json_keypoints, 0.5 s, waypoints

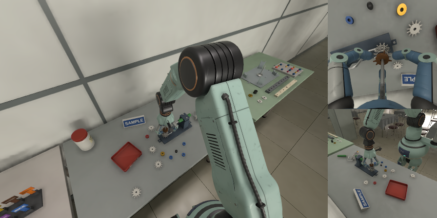R 475 15 90, -1 0 -100, 54 84 -1, 49, tips 0 -32 133, 28 16 133, -28 16 133. Base. Camera 47 182 754, 65 -24 -73, -35 -94 0
{"arm": {"points": [476.4, 15.0, 210.4, 456.7, -14.2, 90.7, 493.6, 43.7, 90.2], "thumb": [0.0, -32.2, 132.7], "index": [28.1, 16.2, 133.0], "middle": [-28.0, 16.2, 133.0]}, "base": [0.0, 0.0, 0.000]}

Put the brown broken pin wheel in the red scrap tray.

{"arm": {"points": [476.4, 15.4, 203.8, 459.6, -11.9, 84.0, 490.8, 41.9, 83.6], "thumb": [0.0, -27.2, 132.7], "index": [24.1, 14.2, 133.0], "middle": [-24.0, 13.2, 133.0]}, "base": [-0.7, 0.3, 0.000]}
